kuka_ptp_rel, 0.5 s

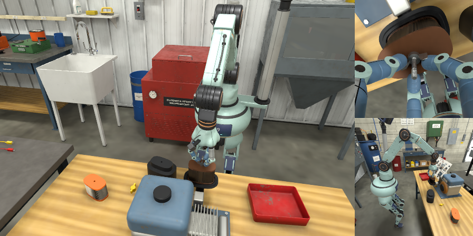R joints 0 28 94 0 51 139, 514 -1 197, -1 0 -100, -75 -66 1, 20, tips 0 -18 147, 15 11 146, -15 9 146. Torso joints 287. Base. Camera 1132 89 740, -82 -26 -51, -30 95 1

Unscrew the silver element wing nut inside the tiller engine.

PTP_REL {A1 0.58, A2 -0.09, A3 0.20, A4 0.12, A5 -0.09, A6 -31.70}
GRIP(21.1)
SET_thumb({thumb_x 0.0, thumb_y -1.6, thumb_z 0.4})
SET_index({index_x 2.7, index_y 0.6, index_z 2.2})
SET_middle({middle_x -1.8, middle_y 1.2, middle_z 1.1})
